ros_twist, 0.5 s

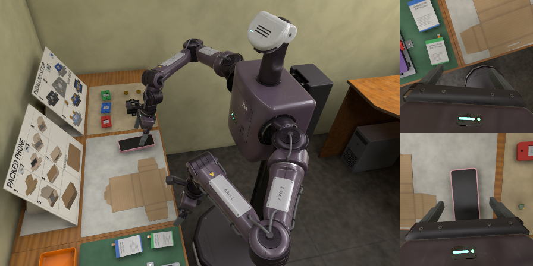R 472 -296 61, 37 3 -93, 7 -100 -1, 110. L 381 144 76, 31 -14 -94, -42 -91 0, 110. Base. Camera 520 741 1006, -23 -70 -67, -96 27 5

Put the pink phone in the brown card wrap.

right_twist: {linear: {x: 0.010, y: 0.007, z: -0.035}, angular: {x: 0.00, y: 0.00, z: 0.00}}
right_gripper: {position: 0.110}
left_twist: {linear: {x: 0.001, y: 0.000, z: 0.000}, angular: {x: 0.00, y: 0.00, z: 0.00}}
left_gripper: {position: 0.110}
cmd_vel: {linear: {x: 0.000, y: 0.000}, angular: {z: 0.000}}
